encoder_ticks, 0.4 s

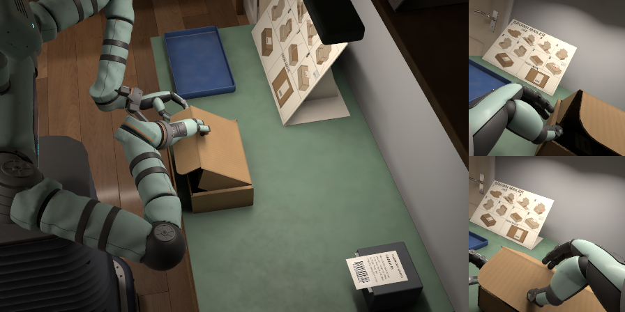R joints 77 48 -69 133 51 -91 140, 449 11 955, 18 50 -85, 98 0 21, 46, tips 13 10 104, 18 68 106, 4 69 105. L joints 88 60 -124 139 118 106 -11, 443 126 898, 57 -75 -33, -80 -61 -1, 22, tips 13 -22 105, 18 -56 105, 3 -55 105. Torso joints 207. Base. Camera 363 -1068 2095, 12 65 -75, 98 -19 -1
2919,2589,1261,3566,2624,1012,3639,46,13,10,104,18,68,106,4,69,105,3049,2725,642,3631,3390,3258,1922,22,13,-22,105,18,-56,105,3,-55,105,207,0,0,2048

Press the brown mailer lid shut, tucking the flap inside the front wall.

2917,2589,1260,3564,2621,1016,3637,46,12,10,104,18,68,106,4,68,105,3106,2909,624,3567,3463,2758,2106,22,13,-22,105,18,-57,105,3,-57,105,208,0,0,2048
